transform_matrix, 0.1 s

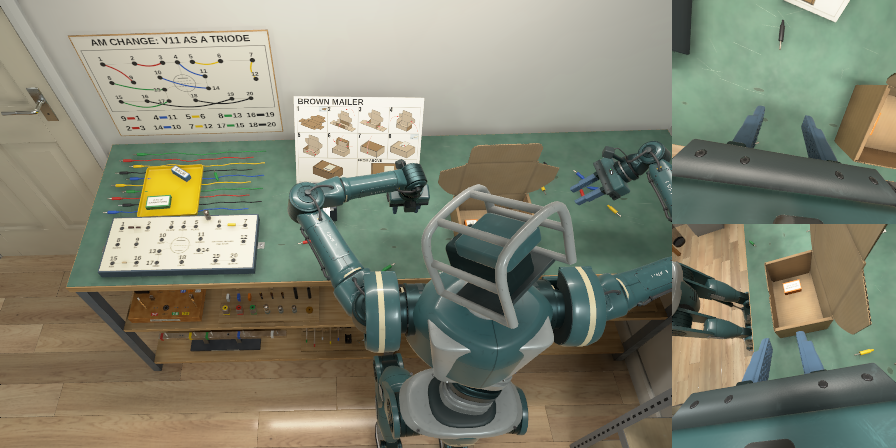R 436 -382 224, -1 67 -74, 100 1 -1, 35. L 469 95 136, 22 -1 -98, 1 -100 2, 53. Base. Camera -419 297 1360, 57 1 -82, -2 -100 -2
right matrix: 0.000 1.000 -0.010 0.436 0.743 0.007 0.669 -0.382 0.669 -0.007 -0.743 0.224; gripper: 0.035
left matrix: 0.976 0.012 0.219 0.469 0.015 -1.000 -0.012 0.095 0.219 0.015 -0.976 0.136; gripper: 0.053
base: 0.000 0.000 0.000

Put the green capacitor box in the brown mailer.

right matrix: 0.000 1.000 -0.010 0.436 0.744 0.006 0.669 -0.382 0.669 -0.007 -0.744 0.224
left matrix: 0.968 0.021 0.248 0.483 0.022 -1.000 -0.003 0.162 0.248 0.008 -0.969 0.137; gripper: 0.058
